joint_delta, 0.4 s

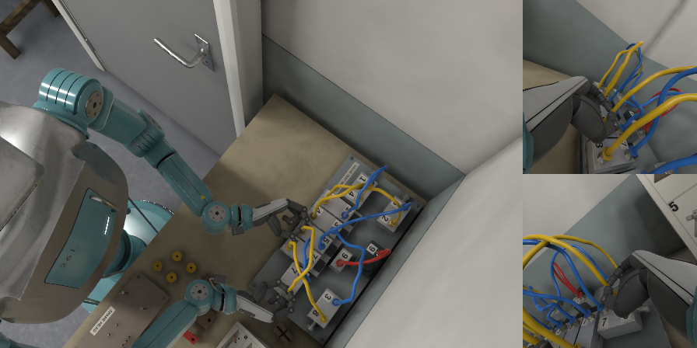R joints 51 8 -94 67 135 52 14, 575 70 99, 57 79 -21, 81 -58 0, 0, tips 17 38 107, 18 55 110, 6 45 63. L joints 9 12 -29 92 -62 -53 162, 557 215 98, 93 -24 -27, -25 -97 0, 0, tips 17 -38 107, 18 -55 109, 6 -45 63. Torso joints 362. Base. Camera 544 -9 1406, -10 24 -97, 94 35 -1

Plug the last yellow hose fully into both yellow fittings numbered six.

R492496498483488495513500t506530475i508472474m500500500 L498498499483489505516500t505470475i507528474m500500500 B500500500
